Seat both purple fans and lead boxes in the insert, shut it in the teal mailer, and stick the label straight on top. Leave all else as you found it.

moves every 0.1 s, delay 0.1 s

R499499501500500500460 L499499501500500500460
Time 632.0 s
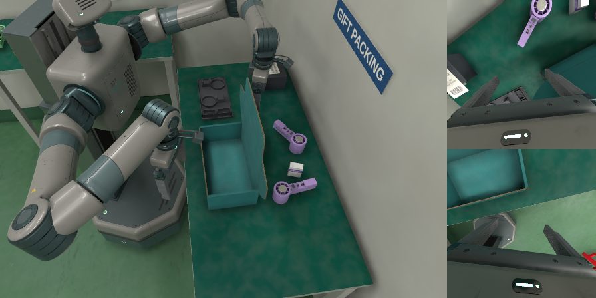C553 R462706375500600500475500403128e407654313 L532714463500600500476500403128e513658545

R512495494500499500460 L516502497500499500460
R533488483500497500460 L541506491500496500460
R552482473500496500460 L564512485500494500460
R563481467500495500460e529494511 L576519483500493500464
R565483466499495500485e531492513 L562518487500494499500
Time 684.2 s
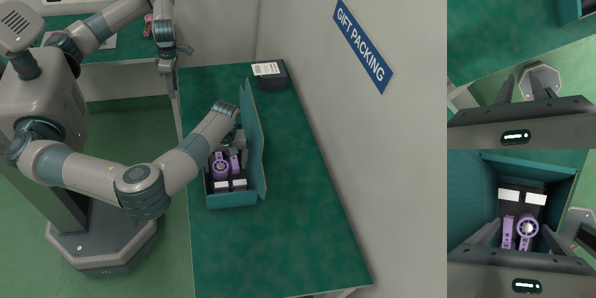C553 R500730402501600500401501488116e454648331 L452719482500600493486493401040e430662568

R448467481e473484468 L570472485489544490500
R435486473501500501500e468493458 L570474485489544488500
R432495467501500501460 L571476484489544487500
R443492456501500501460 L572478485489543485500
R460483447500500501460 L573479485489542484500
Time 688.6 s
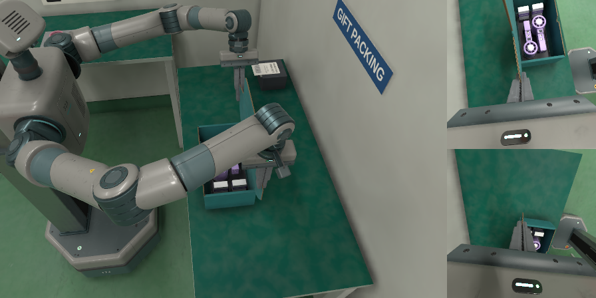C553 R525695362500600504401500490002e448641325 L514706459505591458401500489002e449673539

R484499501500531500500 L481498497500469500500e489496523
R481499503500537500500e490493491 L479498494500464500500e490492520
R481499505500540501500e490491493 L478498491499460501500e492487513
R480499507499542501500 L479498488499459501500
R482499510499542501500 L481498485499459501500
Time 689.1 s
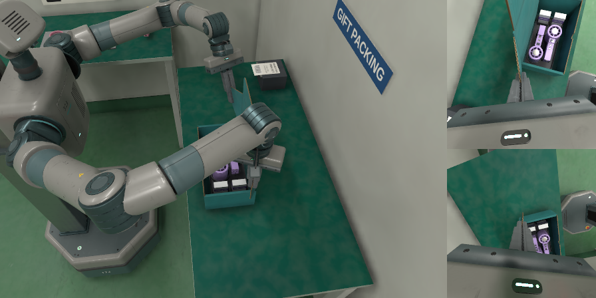C553 R519695363502600504406500535002e443639320 L507706456524591465417500444002e445671547

R482499511499542501500 L483498483500459500500
R484499513500542501500 L485498481500459500500
R485499515500542501500 L487498479500459500500
R488499516500541501500e499488509 L490498478500460501500
R490499516500539501500 L493498478500461500500
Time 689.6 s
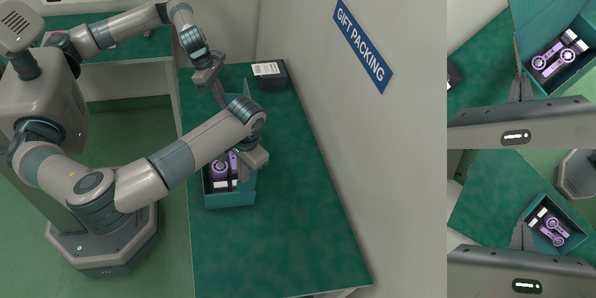C553 R513695367504600503439500579002e440636318 L501706450539590482458500409002e447663540

R492499516500536501500 L495498480500464500500
R494499515499532501500 L497499482500468500500
R496499512499524501500 L498499486500477500500e507491465
R496500508500516499500 L499499491500485499500
R491503503501509493500 L495503495500492493500
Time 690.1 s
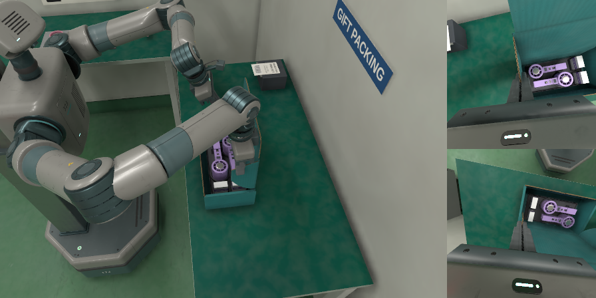C553 R511695373504600500487500599002e439631322 L500706442542591505510500401002e452657521

R484507500502504486500 L492508497501497485500
R477514498502501477500 L487514498503499477500
R473519497503500472500 L486518498504500471500
R472523497504500470500e461528447 L486521499504500469500
R474523498504500471500e468537453 L488521499504500470500
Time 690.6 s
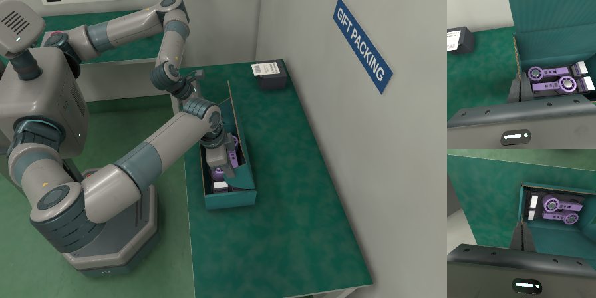C553 R504700373532595503492500600002e428632309 L496711440566575509515499401002e452657519

R481517500503500480500e480530469 L491515499502500480500
L495508500501500490500
hold
hold
hold
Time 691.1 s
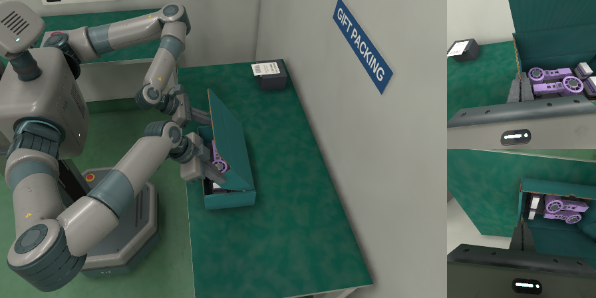C553 R498705372553585506493498600002e419642296 L494716440581557511514498401002e454661514

hold
R496499501500501500514 L499499500500501500500
R492497500 L500499499500502500500
R485484499499502500500
R479470496499500501500
R477462487498497502500
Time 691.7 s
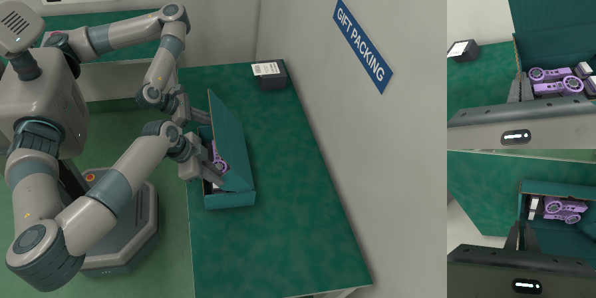C553 R496704372553585505494498600016e418642295 L494716440581558510513499401002e454661515

R481462475495493503500
R501467465490484506500e484499491
R525469464485475509500e501492504
R548471476482466511500e528489522
R560472494480461513500e553489540
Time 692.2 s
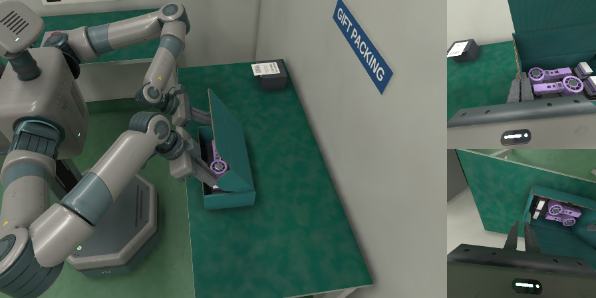C553 R493690362547588504479507597016e411641292 L494716440581558510513499401002e454661515

R559473519481457514500e567485558
R552475541482454514540e570479573
R534477560484452514540 L499499501500503499500
R516479570486452514540 L499499501501504499500
R498482575489452514517 L499499502501505500500
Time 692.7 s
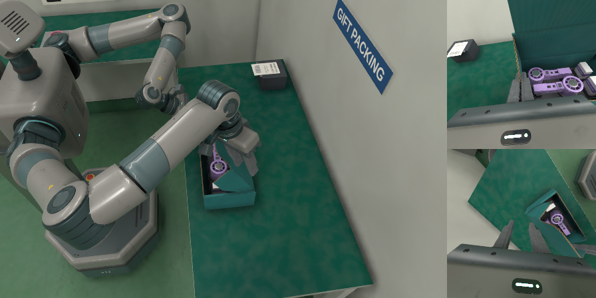C553 R516679369525597503424518563056e435633314 L494716440581558510513499401002e454661515

R485485574491453514500 L499499501501504500500
R473489566494458513500
R464495554496464512500e515494539
R462504534499477508500
R463514515500488504500
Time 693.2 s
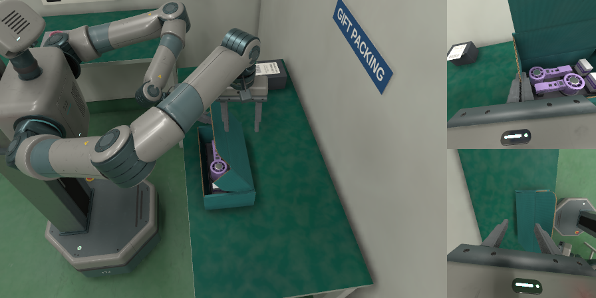C553 R510673398504600500400504502073e448628340 L494716440581558508509501400002e454660516

R468523503
R472530498
R476536499
R479540499 L499498500
R487541500
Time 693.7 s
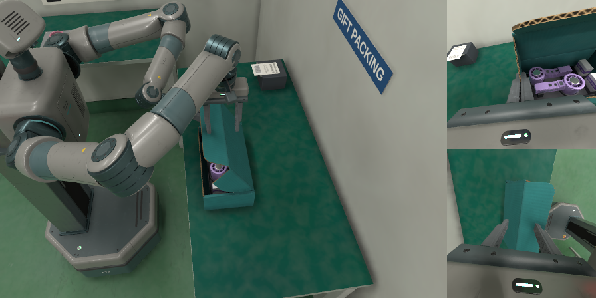C553 R498682401501600500400501491073e447630334 L494717440582556508509501400002e454661516

R496539500e506517494
R505534501
R511528501500500500490 L499498501
R513522501
R511520501
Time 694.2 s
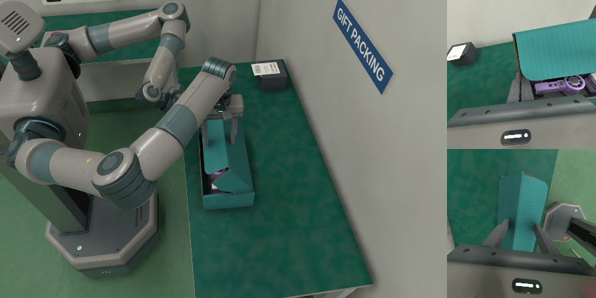C553 R497696401500600500400500491064e448636331 L494717440582557507508501400002e454661517

R508516500
R505510500
hold
hold
R500503500
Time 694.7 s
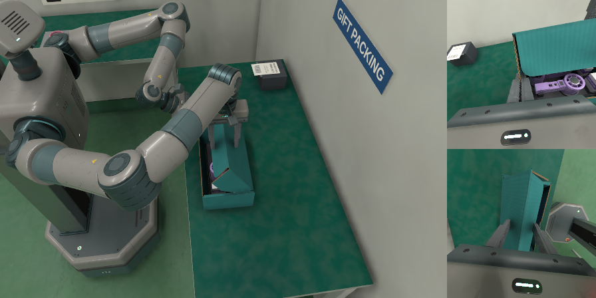C553 R500701401500600500400500491063e450639332 L494717440582557507508501400002e454661517

hold
L499499500500501500513
hold
hold
hold
hold
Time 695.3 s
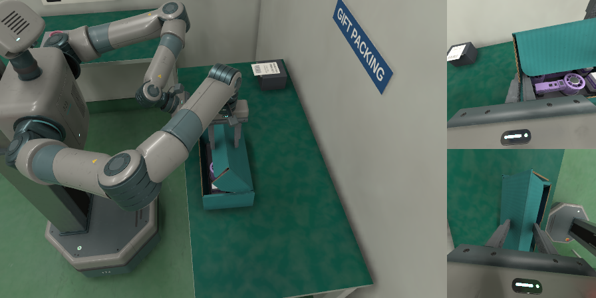C553 R500701401500600500400500491063e450639332 L494716440582557507507501400015e453660517

L499499501
L494500501499500503500e499497501
L483501500499499509500
R499503500500501499500 L471501501498499517500
R497505500500501496500 L463501505498500525500
R494508499500501491500 L461498517498500530500
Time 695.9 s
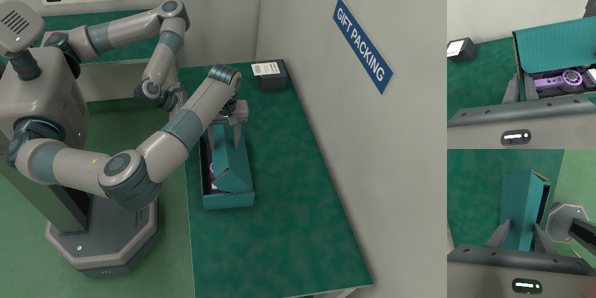C553 R500701401500600500400500491063e450639332 L492717440578562506508500400015e453659518

R490513499501501485500 L463494535498500532500
R487518499502500480500 L468490552497500532500e480497561
R485521499502500476500 L474485562497500530500
R486523499502500475500 L479483563497500527500
R487524499502500475500 L484484557498500521500
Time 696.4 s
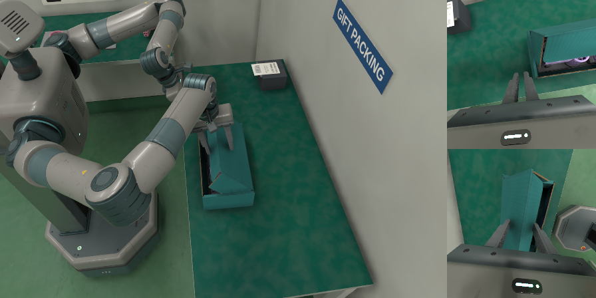C553 R496706401522597502403522491063e445639323 L476714454542591504508501400015e447657536

R489522499502500478500e492510483 L488488544499500515500
R490521500502500482500e497510490 L493493526
R491517500501500492500e500507495
R491513500500500506500e503503501
R491509499499500519500
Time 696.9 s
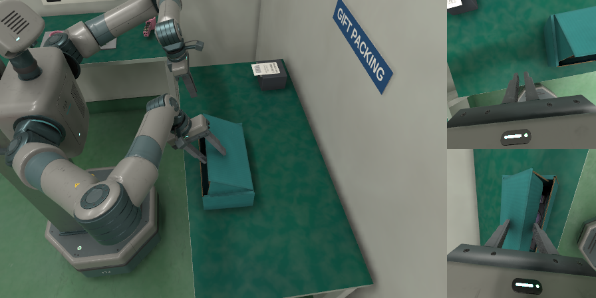C553 R492715401551586504414551493064e442643316 L472710471523597502507500400015e440658552

R491505499498500527500
R491504499497500530532
R488504499497500531500
R486503500498500528500
R485499501499500521500
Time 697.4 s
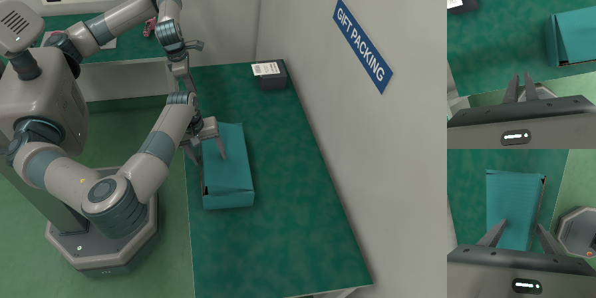C553 R488718400521598501403521491097e445643320 L472710471523597502507500400015e440658552

R485502500499500514500
R489506500
R493509500
R496512500500500502500e504504503
R497513500
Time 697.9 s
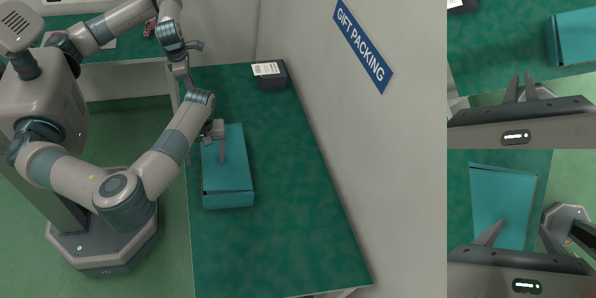C553 R484719400502600500400501491097e448645323 L472710471523597502507500400015e440658551

R498512500
R498509500
hold
hold
hold
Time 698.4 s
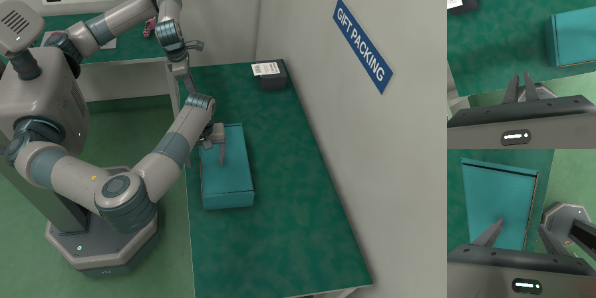C553 R484723400501600500400501491097e448646323 L472710471523597502507500400015e440658552

hold
L500500500
hold
L500500500
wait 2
R495482488 L515497517504512495540
R492464473 L531495534509524489540
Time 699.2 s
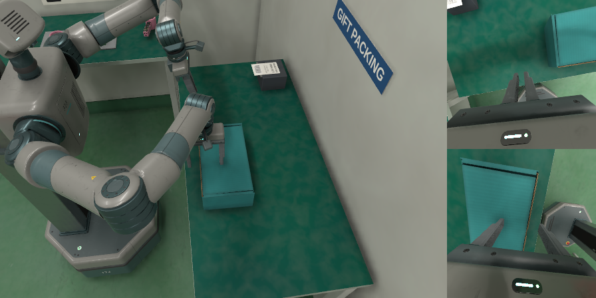C553 R484723400501600500400501491097e448646323 L472710471523597502507501400015e440658551

R489458451 L543493548513533485534
R485467435e459500452 L546493551516536484500
R483483423 L547494552518536484500
R483493418 L548496551520535484500e475509533
R483499417 L547497552522534485500e474508532
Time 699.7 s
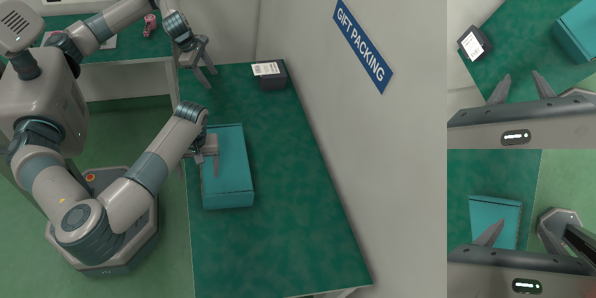C553 R479711376500600501400501491096e435645307 L490708490543590505463523410061e432661564

R482503418 L547499552523533485500e474509530
R482506418 L546501552525532485500e475512528
R483508422 L547504552526531485500e476514526
R488506444 L547508550528530485500
L549512547529528485500
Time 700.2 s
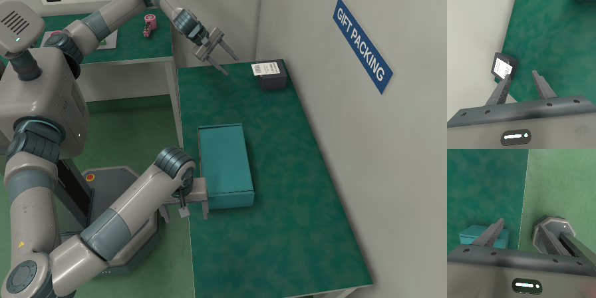C553 R472713343500600501400500491096e412658286 L510709511564576508437558449061e422665576

R498500491 L551519540527524487500
L550524532523519489500
L536519520515512493500
hold
L505502502
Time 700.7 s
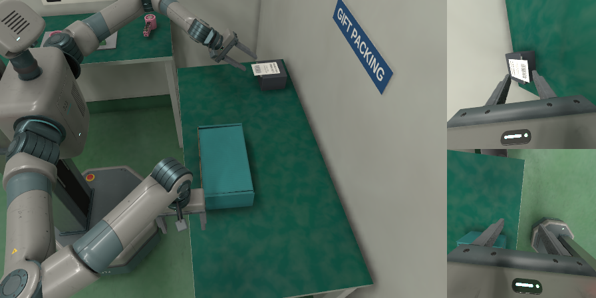C553 R471714338500600500400500491096e407661283 L529717525577563510438577489061e418672580

hold
hold
hold
L506504501
L511509502
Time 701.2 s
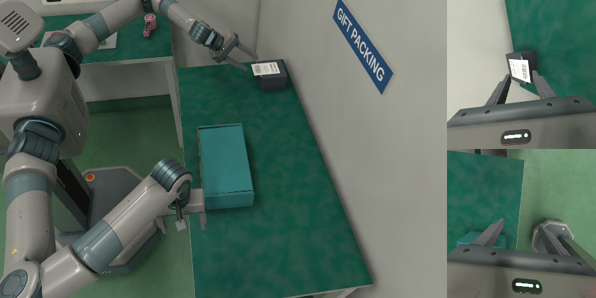C553 R471714338500600500400500491096e407661283 L530717526578562510439579492061e418673580

L516513503e510505492
L516514503
L513511502
L509508501
L505503501
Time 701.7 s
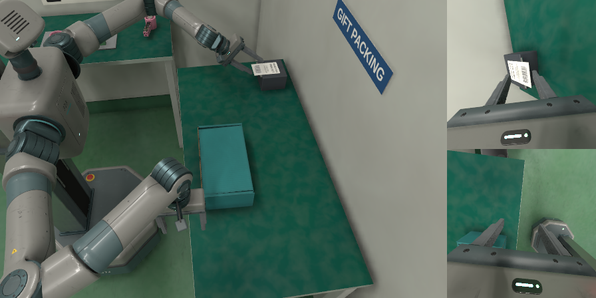C553 R471714338500600500400500491096e407661283 L536723527578562510439578492061e421675578

hold
hold
L499499501500500500460
L499499501500500500460
L499499501500500500460
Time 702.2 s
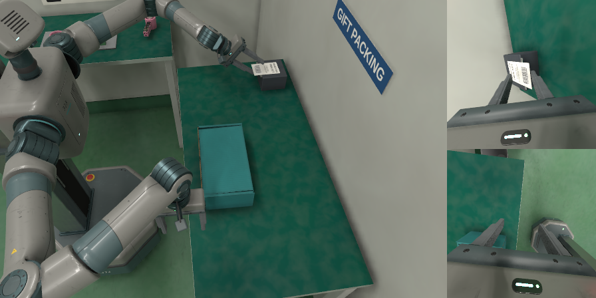C553 R471714338500600500400500491096e407661283 L538723527578562510439579492053e422676577

L499499500500500500478
L499499500
hold
hold
hold
L501478501
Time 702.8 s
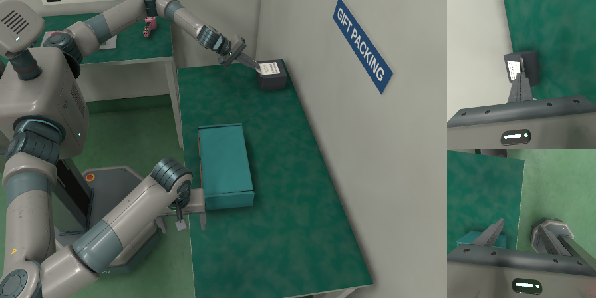C553 R471714338500600500400500491096e407661283 L538723527578562510439579492000e422676577

L504458501
L505439499
L503438494e504468491
L497446480e508471487
L491458465e512473482
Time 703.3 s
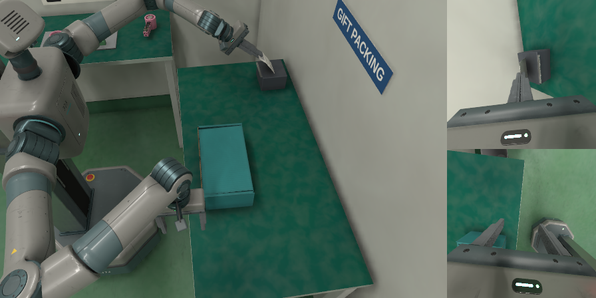C553 R471714338500600500400500491096e407661283 L539705526578562510439579492000e423668576

L484472451
L481482444
L479489441500501499500
L478493441
L478495441
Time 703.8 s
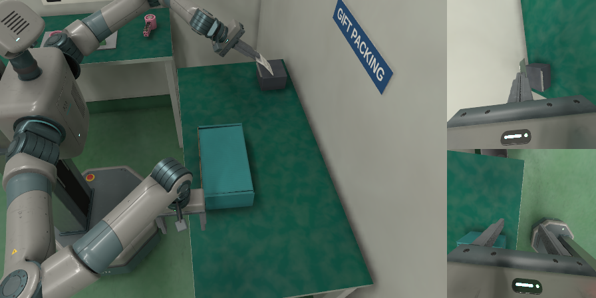C553 R471714338500600500400500491096e407661283 L533695505578562510439579492000e429659567

L478494441e522486466
L478495440500501500500
L478496440
L478498441
L478499441
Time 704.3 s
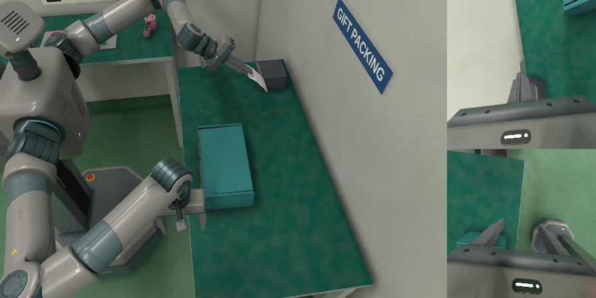C553 R471714338500600500400500491096e407661283 L524693479579561509439579493000e438654554

L478499441
L478500440500501501500e520492451
L478502440e518492450
L478503441e516493448
L477504441500501500500
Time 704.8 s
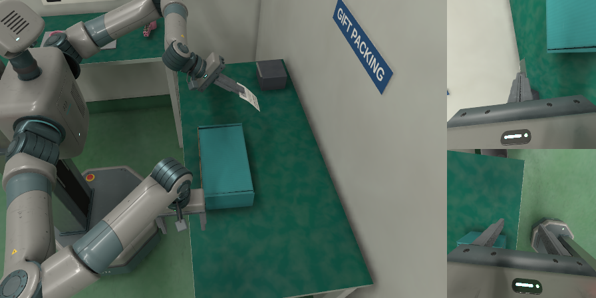C553 R471714338500600500400500491096e407661283 L515694454578562508438579494000e446651534

L478505441
L478505441
L478506441499501500500
L478506441
L477506441e503500441
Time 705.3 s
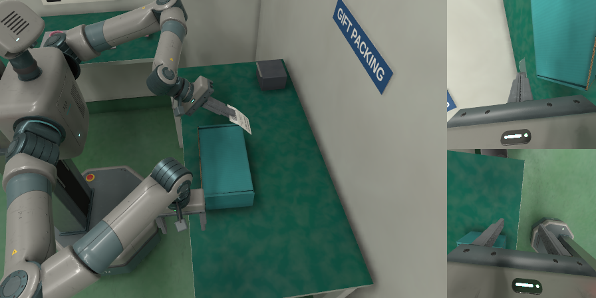C553 R471714338500600500400500491096e407661283 L506696428578562508438579494000e452650510

L478506441500501499500e501502440
L479506444e498501443
L484504461e498503458
L491502480
hold
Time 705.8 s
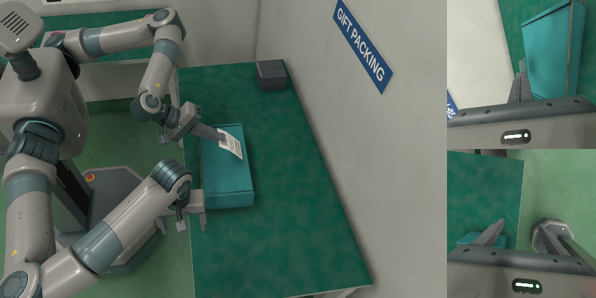C553 R471714338500600500400500491096e408661283 L498699406579561507439579495000e452650487

hold
hold
hold
hold
hold
